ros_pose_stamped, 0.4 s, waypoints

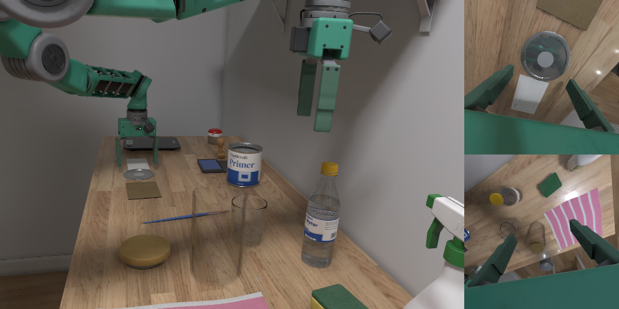R 550 14 331, 0 0 -100, 0 -100 0, 104. L 163 618 39, 0 0 -100, -93 -37 0, 104. Base. Camera 392 -558 435, 6 95 -29, 100 -5 6
right_pose: {position: {x: 0.5502, y: 0.0138, z: 0.3311}, orientation: {x: 1.000, y: 0.000, z: 0.000, w: 0.000}}
right_gripper: {position: 0.1040}
left_pose: {position: {x: 0.1626, y: 0.6182, z: 0.0385}, orientation: {x: 0.829, y: -0.559, z: -0.001, w: 0.001}}
left_gripper: {position: 0.1040}
base: {forward: 0.0000, left: 0.0000, turn_left: 0.000}

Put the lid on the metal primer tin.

right_pose: {position: {x: 0.5503, y: 0.0139, z: 0.3311}, orientation: {x: 1.000, y: 0.000, z: 0.000, w: 0.000}}
left_pose: {position: {x: 0.1629, y: 0.6174, z: 0.0141}, orientation: {x: 0.829, y: -0.559, z: -0.001, w: 0.000}}
base: {forward: 0.0001, left: -0.0003, turn_left: 0.000}
